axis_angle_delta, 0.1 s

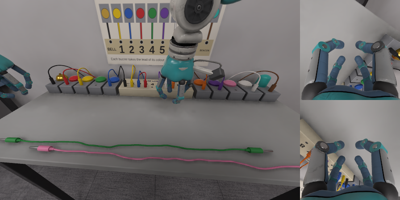R 453 -71 96, 21 0 -98, -19 98 -4, 34, tips 0 -24 123, 23 0 123, 0 24 123, -24 0 123. L 486 450 93, 18 -1 -98, 36 93 6, 34, tips 0 24 123, 24 0 123, 0 -24 123, -24 0 123. Base. Head 0 35. Camera 165 0 276, 82 0 -57, 0 -100 0

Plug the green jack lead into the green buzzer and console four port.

right position: -3.1 -4.5 -0.6; rotation: -0.73 0.46 0.51 8.9; thumb: 0.0 0.0 0.0; index: 0.0 0.0 0.0; middle: 0.0 0.0 0.0; ring: -0.1 0.0 0.0
left position: -3.2 -1.5 -0.6; rotation: 0.79 0.37 -0.49 8.2; gripper: 3.5; thumb: 0.0 0.0 0.0; index: 0.0 0.0 0.0; middle: 0.0 0.1 0.0; ring: -0.1 0.0 -0.1
base: 0.0 0.0 0.0
